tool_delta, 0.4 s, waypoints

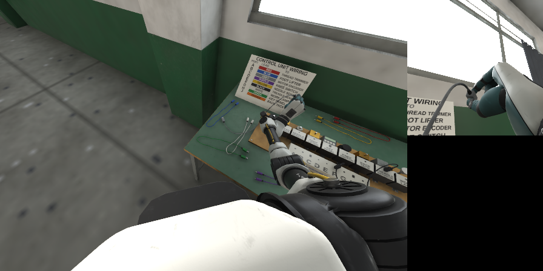R 504 515 573, 54 5 84, 32 -94 -15, 2, tips 15 35 124, 16 58 126, 7 45 63, -10 43 55, -22 42 51. Base. Head -12 57. Camera 762, 0 84 54, 100 0 0

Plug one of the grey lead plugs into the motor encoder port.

R491503499497493511498t503511497i501491497m500500499r500500500l500500500 B500500500
